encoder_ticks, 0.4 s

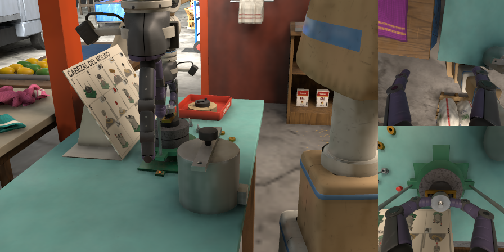R joints 86 29 -104 81 -73 -2 65, 427 -264 140, 0 0 -100, 22 97 0, 28, tips 0 -23 130, 0 21 130. L joints 121 44 -114 101 -84 21 -126, 392 339 328, 0 0 -100, 0 -100 0, 126, tips 0 75 146, 0 -74 147. Torso joints 600. Base. Camera 327 846 522, 4 -93 -36, -100 -3 -3
3024,2380,863,2971,1215,2030,2789,28,0,-23,130,0,21,130,3427,2546,749,3199,1095,2286,614,126,0,75,146,0,-74,147,600,0,0,2048

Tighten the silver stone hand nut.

3015,2378,871,2958,1213,2027,3405,13,0,-15,127,0,9,125,3423,2546,748,3199,1098,2283,614,126,0,75,146,0,-74,147,603,0,0,2048
